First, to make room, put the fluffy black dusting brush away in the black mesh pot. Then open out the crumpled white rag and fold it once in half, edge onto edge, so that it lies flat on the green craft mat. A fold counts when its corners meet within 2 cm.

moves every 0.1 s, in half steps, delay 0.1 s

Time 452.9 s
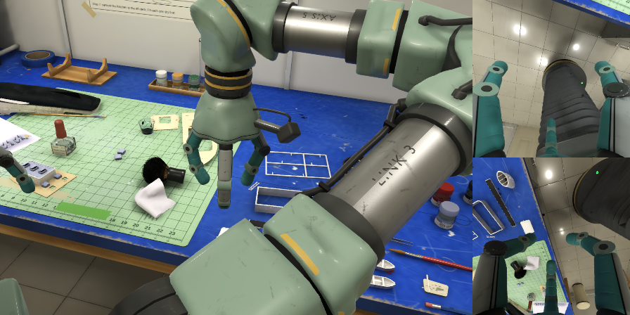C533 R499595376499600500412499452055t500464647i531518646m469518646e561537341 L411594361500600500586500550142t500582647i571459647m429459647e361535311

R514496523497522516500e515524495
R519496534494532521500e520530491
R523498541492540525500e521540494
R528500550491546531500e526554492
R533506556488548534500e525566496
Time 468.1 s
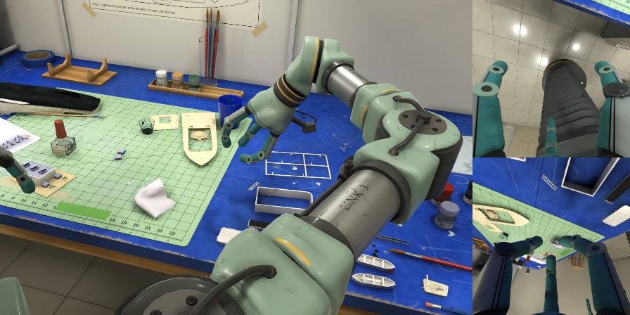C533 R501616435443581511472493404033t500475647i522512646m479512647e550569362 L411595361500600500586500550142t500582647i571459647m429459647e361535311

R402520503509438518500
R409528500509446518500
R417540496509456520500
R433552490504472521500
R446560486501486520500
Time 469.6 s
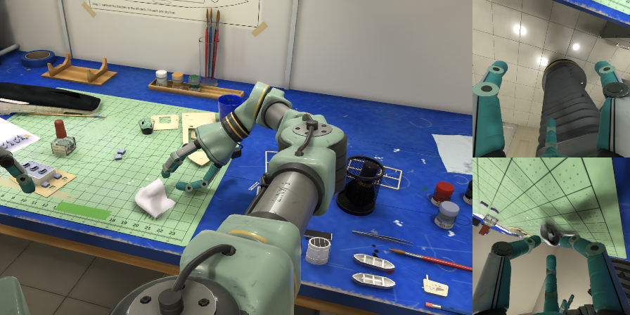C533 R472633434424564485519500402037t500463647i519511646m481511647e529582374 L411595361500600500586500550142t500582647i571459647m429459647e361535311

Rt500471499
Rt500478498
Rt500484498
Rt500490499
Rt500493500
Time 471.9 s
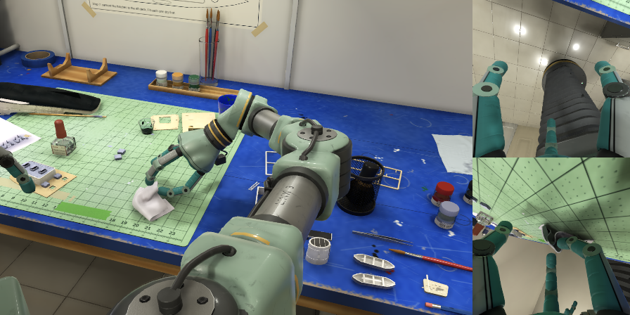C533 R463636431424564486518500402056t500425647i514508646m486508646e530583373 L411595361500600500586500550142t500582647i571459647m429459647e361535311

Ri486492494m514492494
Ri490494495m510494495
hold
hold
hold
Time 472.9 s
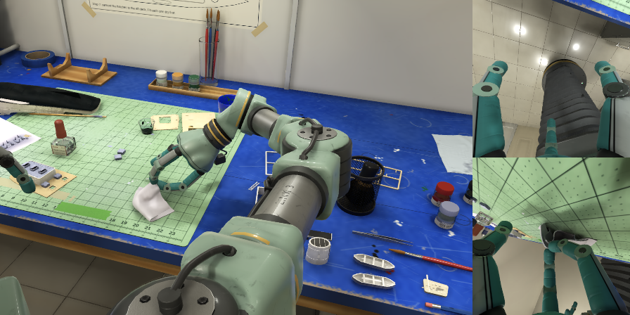C533 R463635431426566486518500402042t500425647i506500643m494500643e531582373 L411595361500600500586500550142t500582647i571459647m429459647e361535311

R476472486506500467500
R471470483507502461500e482446511
R471472483507504459500
R469478482508506457500
R469484482508508457500
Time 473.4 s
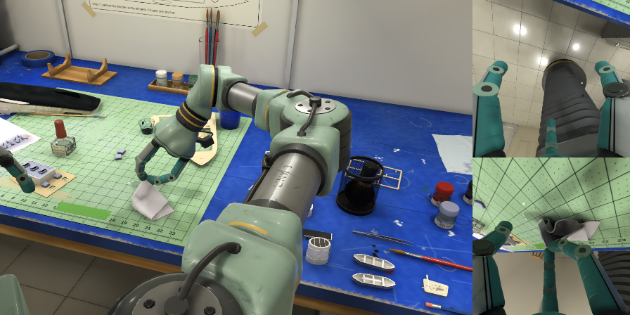C533 R458630428449585491516499401042t500425647i506500643m494499643e528571375 L411594360500600500586500550142t500582647i571459647m429459647e361535311

R464488484506512456500
R464492486505514458500
R457498489503520462500
R452504494502528468500
R447510501501534474500
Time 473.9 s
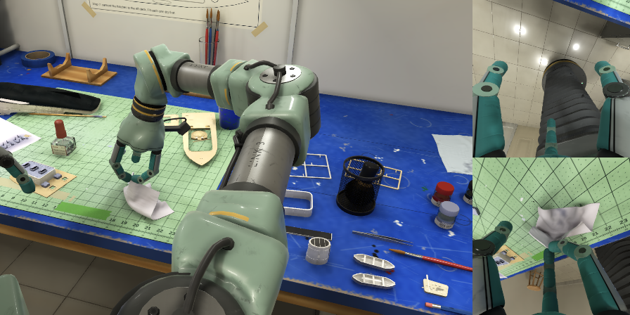C533 R449630426477597499502499400042t500425647i506500643m493499643e514563379 L411595361500600500586500550142t500582647i571459647m429459647e361535311

R448516507500538478500
R452518518499538482500
R457520525498540486500
R462522534498540489500
R464520534497538491500
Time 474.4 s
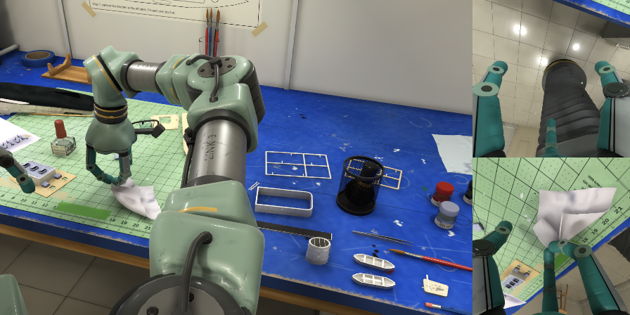C533 R439635431491600502471500404042t500425647i506500643m493499643e495564382 L411595361500600500586500550142t500582647i571459647m429459647e361535311

R468518523499528494500
R475514506499518496500
R484510489500504498500
R491504480500496500500
R497500483502492500500
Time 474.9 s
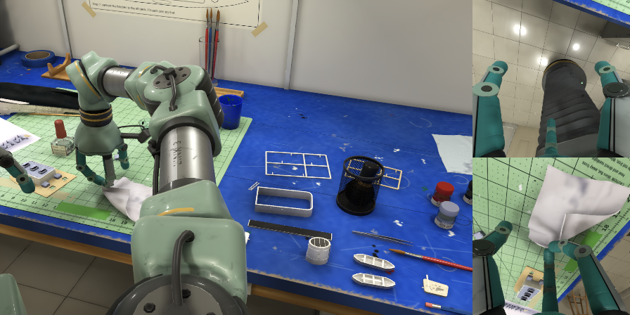C533 R434639433495600502460499409042t500425647i506500643m493499643e485567381 L411595361500600500586500550142t500582647i571459647m429459647e361534311

hold
hold
R499496496500500500500
hold
Ri506507504m495507504
Ri510509503m490510503
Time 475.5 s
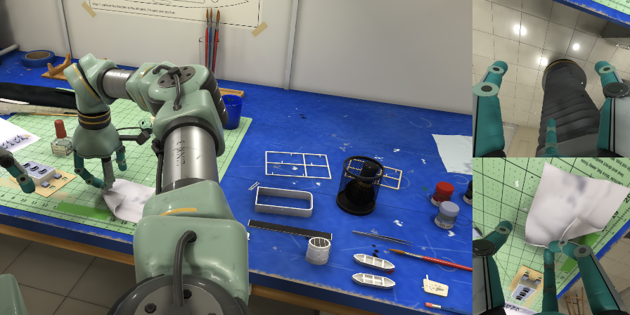C533 R434639432495600502461500408042t500425647i506500643m493499643e486566381 L411595361500600500586500550142t500582647i571459647m429459647e361535311

Ri510509502
Ri511507501m490507501
Rm492505501
Ri505503501
hold
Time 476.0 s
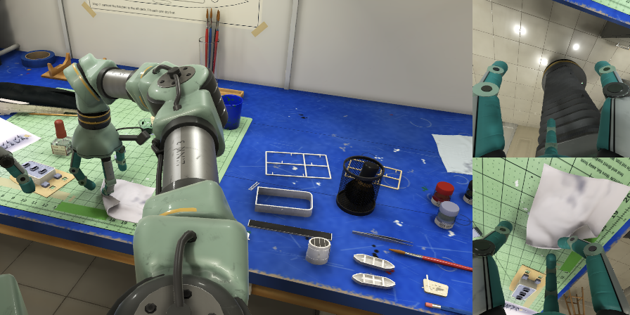C533 R434639432495600502461500408064t500425647i520511646m480511646e486566381 L411595361500600500586500550142t500582647i571459647m429459647e361535311

hold
hold
hold
R501482496
R501466496500498500500
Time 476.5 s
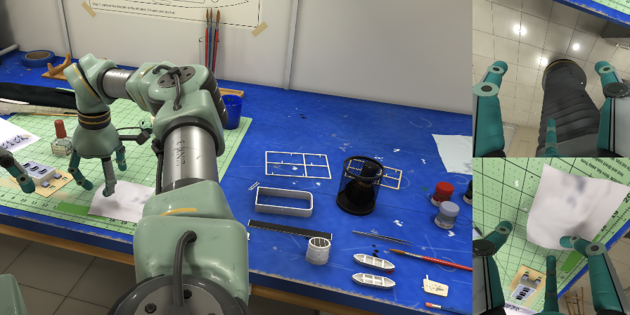C533 R434639432495600502461500408067t500425647i521512647m478512647e486566381 L411595361500600500586500550142t500582647i571459647m429459647e361535311

R501454496503490496500
R499458496507482493500
R497474495512472492500
R497492493512468490500
R497502493510470492500
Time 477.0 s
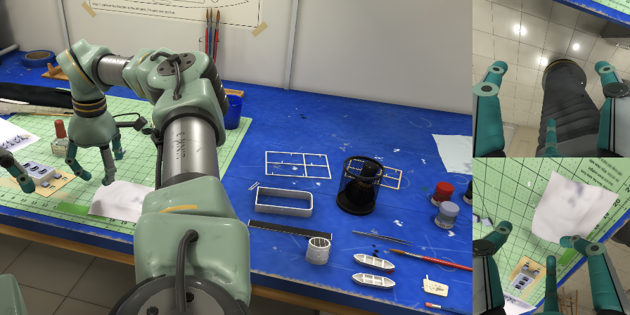C533 R434632432498600506474505404067t500425647i521512647m478512647e486561381 L411595360500600500586500550142t500582647i571459647m429459647e361535311

R497504495507480493500
R499502496505490497500
R501498496502496498500
R501496496
hold
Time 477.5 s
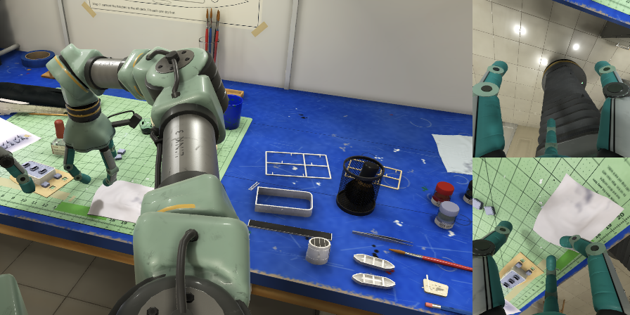C533 R433633432501599510486510402067t500425647i521512647m478512647e486560381 L411595361500600500586500550142t500582647i571459647m429459647e361535311

hold
R501508496
R501522496
R501534494
R501538494
R501530496
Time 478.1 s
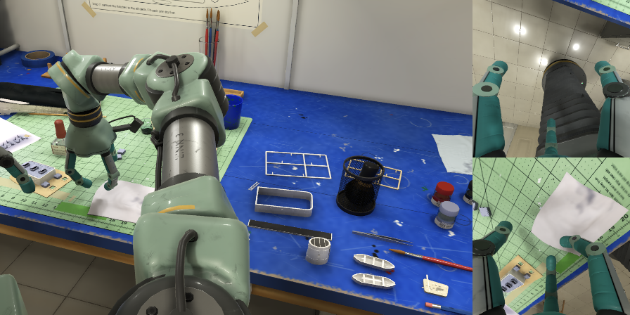C533 R433637432501599510486510402067t500425647i521512647m478512647e486564381 L411595361500600500586500550142t500582647i571459647m429459647e361535311

R501522496
hold
R501502496
hold
hold
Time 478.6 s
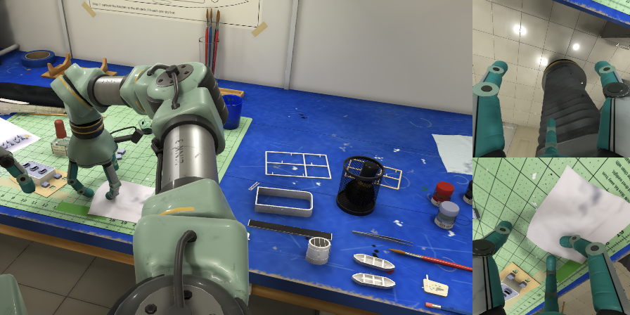C533 R434642432501599510486510402066t500425647i521512646m478512647e486566381 L411595361500600500586500550142t500582647i571459647m429459647e361535311

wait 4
Ri491495501m509495501
hold
R500500498i490494500m508495501
Ri494497499m509496500
Rm509495499
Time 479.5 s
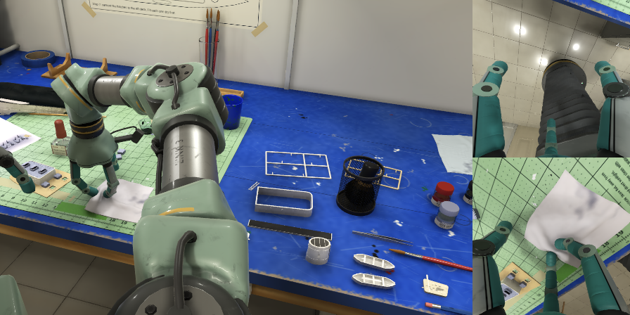C533 R434641432501599510486510402052t500425647i511506647m488507648e486566381 L411595360500600500586500550142t500582647i571459647m429459647e361535311

Rm511494498
Rm508496497
Rm503499497
Rm495503499
Rm496503499
Rm496502500
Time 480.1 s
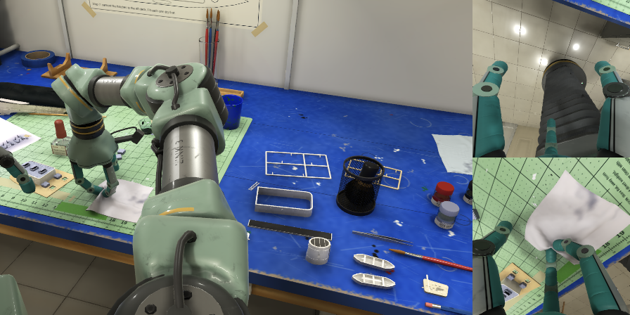C533 R434642432501599510486510402047t500425647i510506646m493504646e486566381 L411595361500600500586500550142t500582647i571459647m429459647e361535311

Rm498501501
hold
Ri491495495m510494494
Ri488493492m512493492
hold
hold
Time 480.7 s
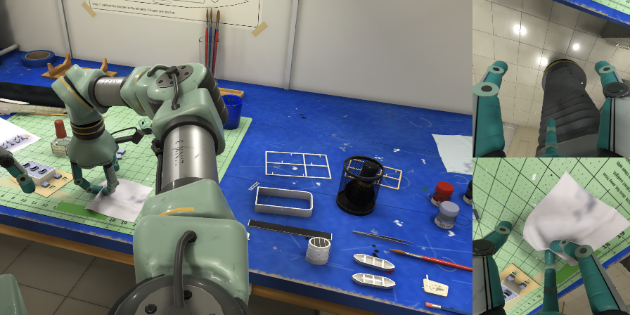C533 R434642432501599510486510402044t500425647i508501643m493500643e486566381 L411595361500600500586500550142t500582647i571459647m429459647e361535311

hold
hold
hold
R501496496
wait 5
R499494496
hold
hold
hold
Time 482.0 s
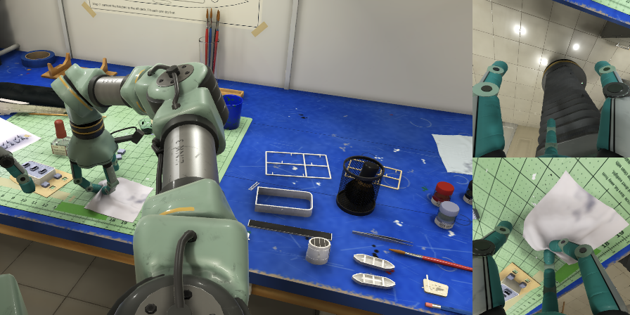C533 R434642432501599510486510402044t500425647i508501643m493500643e486566381 L411595361500600500586500550142t500582647i571459647m429459647e361535311

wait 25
R498486500
R493476503500502500500
R484466507500506500500
R476464512500508500500
R467472517500508500500
R462482520500508500500
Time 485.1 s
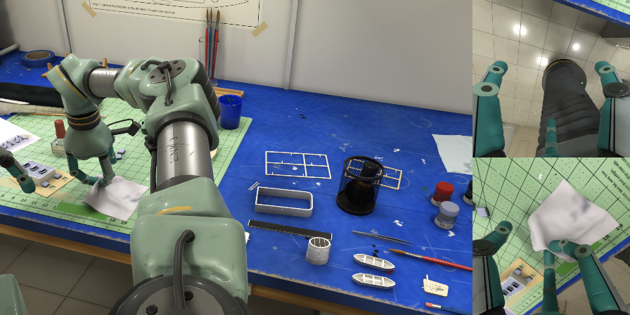C533 R431636434501600510482510402044t500425647i508501643m493500643e479564381 L411595361500600500586500550142t500582647i571459647m429459647e361534311

R464490520500508500500
R471492515500508500500
R483494507
hold
hold
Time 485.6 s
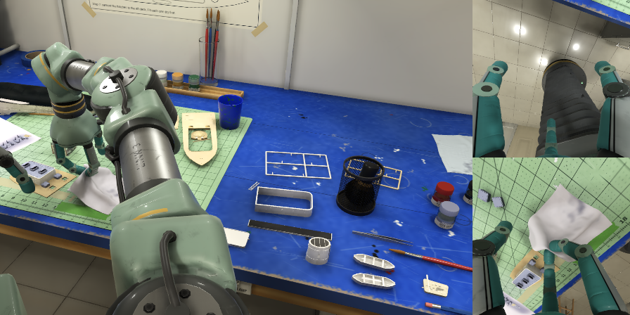C533 R424635439502600509477509403044t500425647i508501643m493500643e467567378 L411595361500600500586500550142t500582647i571459647m429459647e361534311

hold
R501496494
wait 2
R505496495
R522492492
R539488486
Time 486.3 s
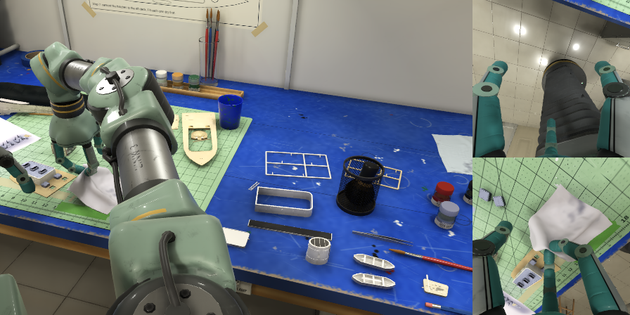C533 R424635439502600509477510403044t500425647i508501643m493500643e469566379 L411595361500600500586500550142t500582647i571459647m429459647e361534311

R549492484502502500500
R548500482
R541508485500502500500
R535510488
R528514489500502500500
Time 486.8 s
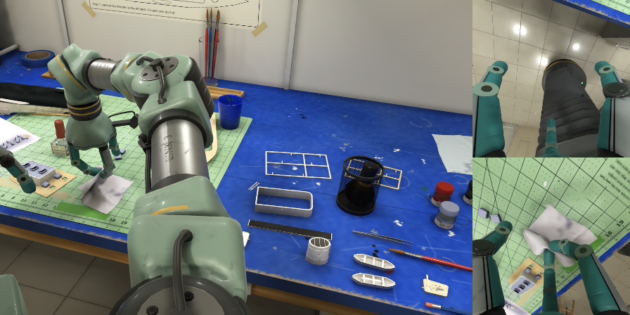C533 R434635436502599510476510403044t500425647i508501643m493500643e483563381 L411594361500600500586500550142t500582647i571459647m429459647e361535311

R524516490
R518518491500502500500
R514516492
hold
hold
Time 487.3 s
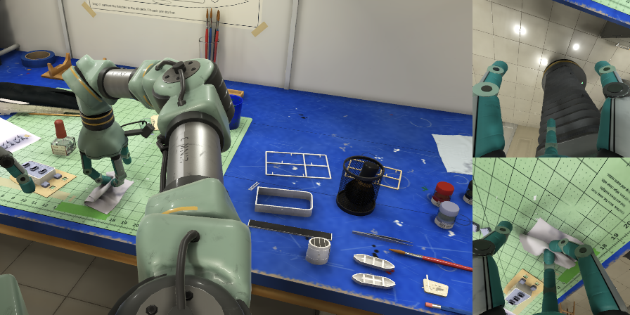C533 R439639435502599510475510404044t500425647i508501643m493500643e488565382 L411595361500600500586500550142t500582647i571459647m429459647e361535311

hold
Ri504506503m496507503
Ri508509501m491510502
Ri509508501m491509502
Ri510506501m489507502
Ri512507502m491505502
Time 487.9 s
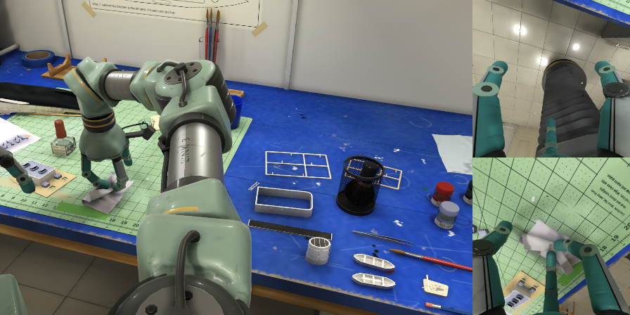C533 R439640435502599510475510404057t500425647i515508645m485509645e488565382 L411595361500600500586500550142t500582647i571459647m429459647e361535311

Ri513508502
Ri512507501
Rm498501500
hold
hold
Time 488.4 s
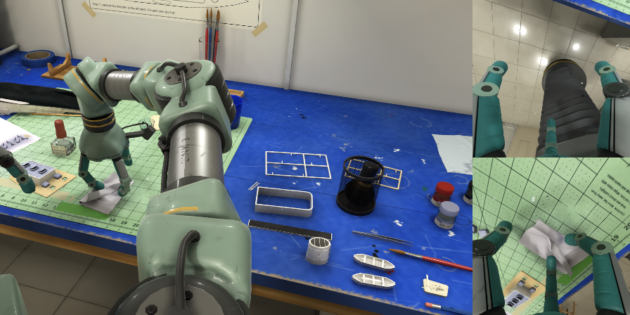C533 R439639435502599510475510404074t500425647i530517647m478513647e488565382 L411595361500600500586500550142t500582647i571459647m429459647e361535311

hold
R500498498499500496500
R502496498498500489500
R509496497495500481500
R516492499495500473500
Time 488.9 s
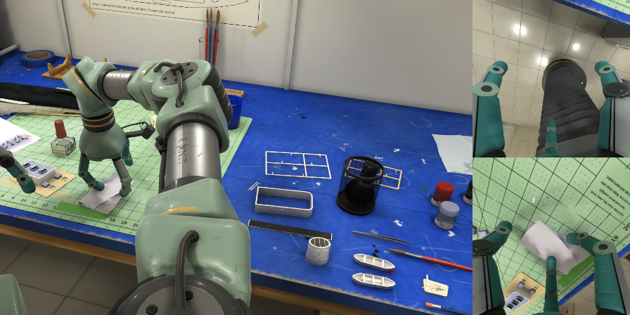C533 R439640435506599509475510404076t500425647i531518647m477513647e484565381 L411595361500600500586500550142t500582647i571459647m429459647e361535311

R527492499493500470500
R535492498493500470500
R541492495494500475500
R542488493494500477500
R536472492495500481500
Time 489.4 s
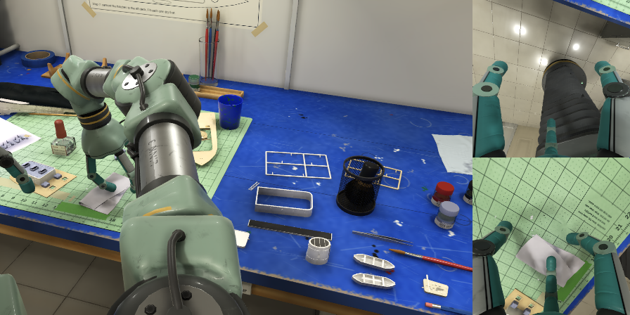C533 R447638435527596503477510403076t500425647i531518647m477513647e475564380 L411595361500600500586500550142t500582647i571459647m429459647e361535311

R526456490497500483500
R517450493498500487500
R509456493
R505474495
hold
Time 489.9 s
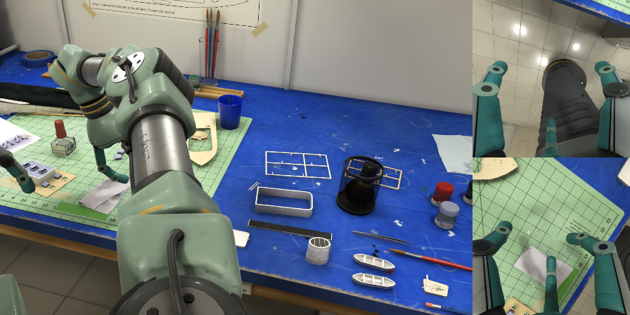C533 R452631434536593501478510403076t500425647i531518647m477513647e474560379 L411595360500600500586500550142t500582647i571459647m429459647e361534311

hold
hold
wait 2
R499496494
hold
hold
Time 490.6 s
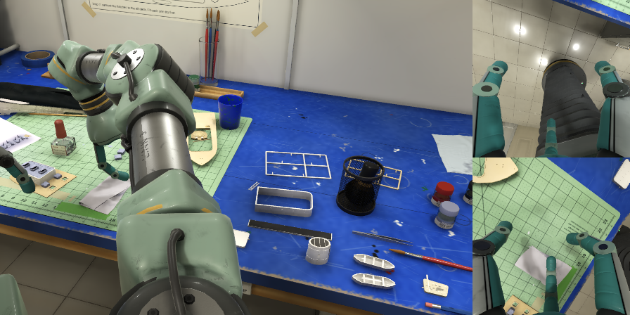C533 R452630434536593501478509403076t500425647i531518647m477513647e474559379 L411595361500600500586500550142t500582647i571459647m429459647e361535311

hold
R488502488
R473506479
R449516465
R436522458
R440528461
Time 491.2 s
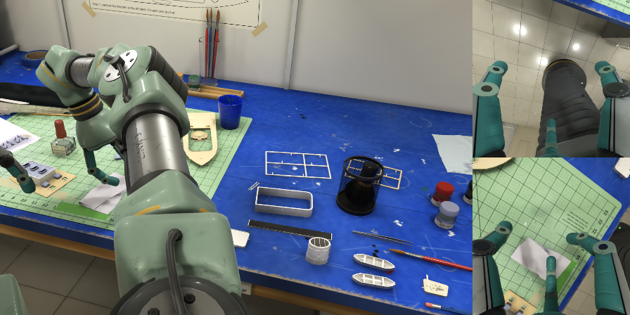C533 R444633430536593501478509403076t500425647i531518647m477513647e470561378 L411595361500600500586500550142t500582647i571459647m429459647e361535311

R456530470
R483528481
R506520489
R522510492500500500500
R530502491e531510509
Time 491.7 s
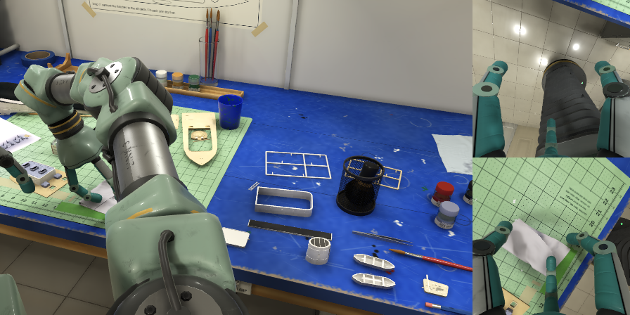C533 R440639426537593501478510403076t500425647i531518647m477513647e468564378 L411595361500600500586500550142t500582647i571459647m429459647e361534311

R530498491e533506508
R526496490e525502506
R516494493
hold
hold
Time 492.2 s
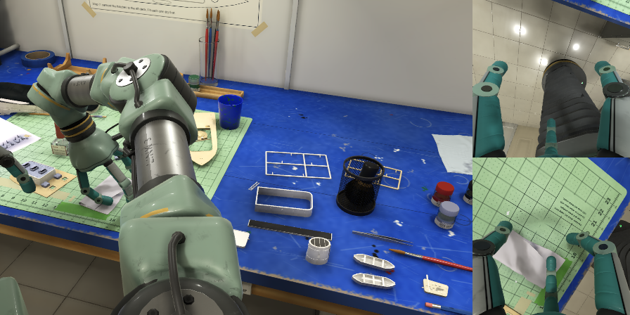C533 R445639425536593501478509403076t500425647i531518647m477513647e475563380 L411594361500600500586500550142t500582647i571459647m429459647e361535311

hold
hold
hold
R502498498
hold
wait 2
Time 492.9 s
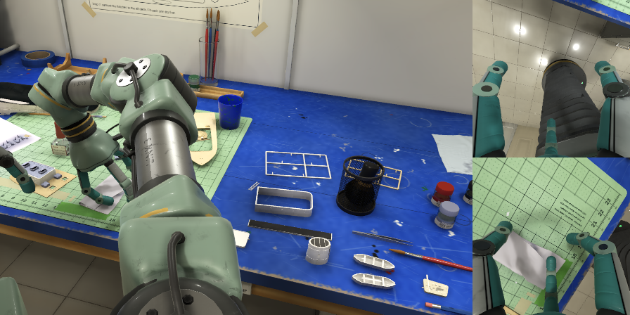C533 R445639425537593501478509403076t500425647i531518647m477513647e475563380 L411595361500600500586500550142t500582647i571459647m429459647e361535311

R498484498
R492474499
R474476499
R457490501
R460506499
R476516498
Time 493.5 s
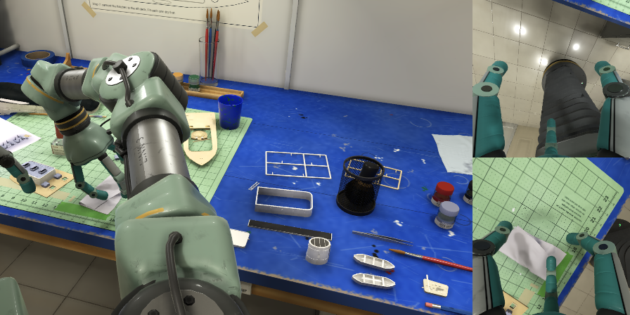C533 R440636426537593501478509403076t500425647i531518647m477513647e467564378 L411594360500600500586500550142t500582647i571459647m429459647e361535311

R497516495
R511512494
R517504493
R520498491
hold
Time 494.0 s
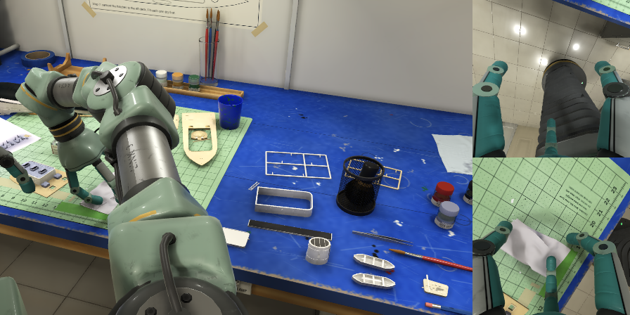C533 R440639426537593501478509403076t500425647i531518647m477513647e469565378 L411595361500600500586500550142t500582647i571459647m429459647e361535311

hold
R501498496
hold
hold
Ri492495500
Ri491495502
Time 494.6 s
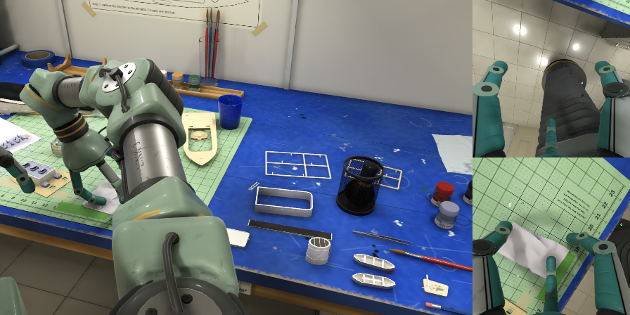C533 R441639425537593501478509403074t500425647i530517647m477513647e470564379 L411595361500600500586500550142t500582647i571459647m429459647e361535311

Ri491495502
R501496496i489494500
Ri489494498
hold
hold
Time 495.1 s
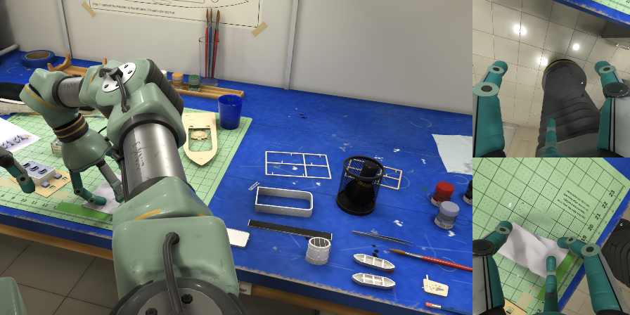C533 R441639425537593501478509403064t500425647i516509647m477513647e470564379 L411595361500600500586500550142t500582647i571459647m429459647e361535311

hold
hold
R501486496
R501478494502502502500
R501480492505510509500
R502490490509518516500
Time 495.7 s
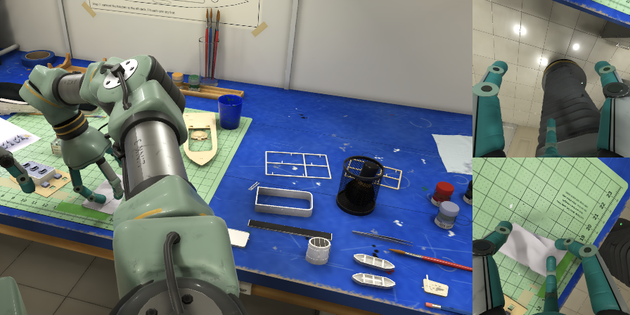C533 R441637425535594501476510403062t500425647i513508647m477513647e472562379 L411595361500600500586500550142t500582647i571459647m429459647e361535311

R502498488512526524500
R500502486513532529500
R501502484515536533500
R499502482515536533500
R499500484515534531500
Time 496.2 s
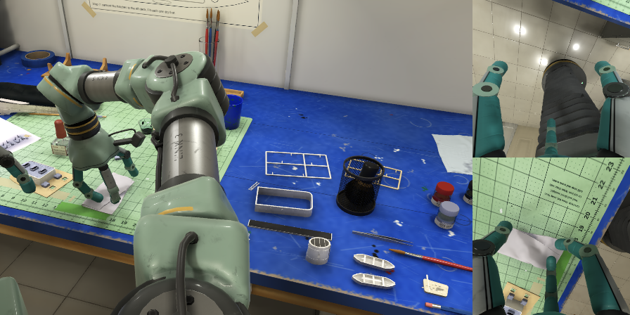C533 R441638422514599506451512414062t500425647i513508647m477513647e490562381 L411595361500600500586500550142t500582647i571459647m429459647e361535311

R498502486512530526500
R500504490509522520500
R499508492506514513500
R499510494
R499512496
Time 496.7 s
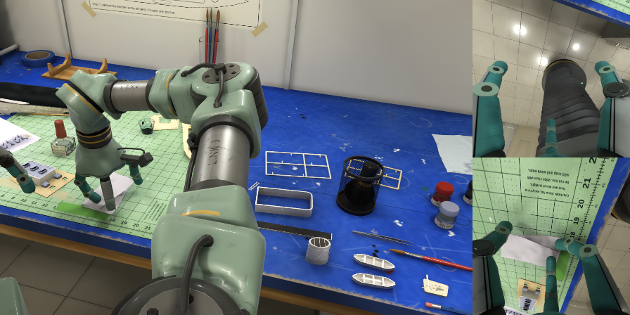C533 R441640421501599511436509423062t500425647i513508647m477513647e500565381 L411595361500600500586500550142t500582647i571459647m429459647e361535311

R499508496
hold
hold
hold
Rm508495500
Rm508495501
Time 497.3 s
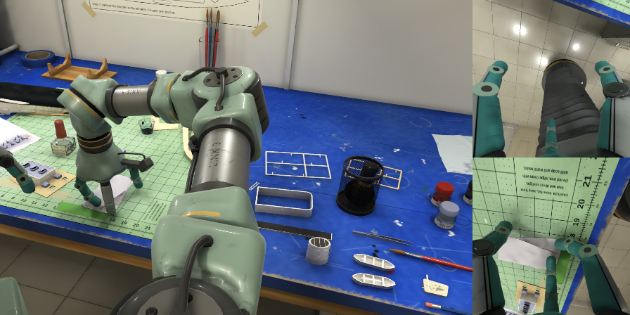C533 R440642421501599511436509423060t500425647i513507646m478512647e500566381 L411595361500600500586500550142t500582647i571459647m429459647e361535311

Rm509495501
Rm510495499
R500498498
hold
hold
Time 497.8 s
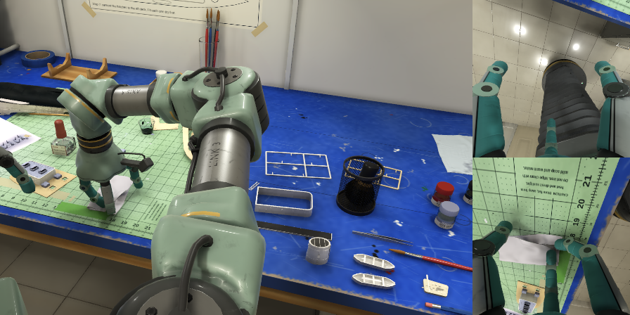C533 R440642421501599511436509423051t500425647i513508646m490506647e500566381 L411595361500600500586500550142t500582647i571459647m429459647e361535311

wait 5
R498498498
hold
hold
hold
Ri490494496
hold
Ri491495497
hold
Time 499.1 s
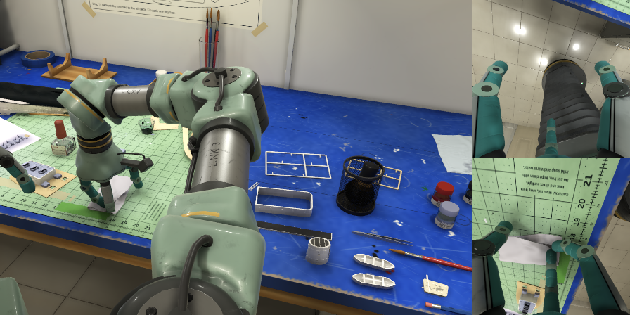C533 R440642421501599511436509423045t500425647i505503644m492505646e500566381 L411595361500600500586500550142t500582647i571459647m429459647e361535311

hold
hold
Ri498499499
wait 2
R500488498
R500480498
R500476498m501500500
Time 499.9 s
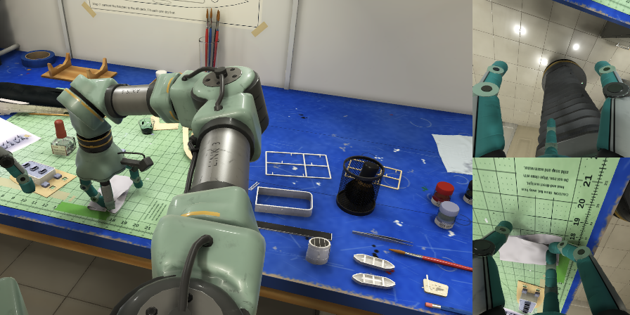C533 R440641421501599511436509423044t500425647i504502643m491505647e500566381 L411595361500600500586500550142t500582647i571459647m429459647e361535311

R499476496
R499482496
hold
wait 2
Ri509506501
hold
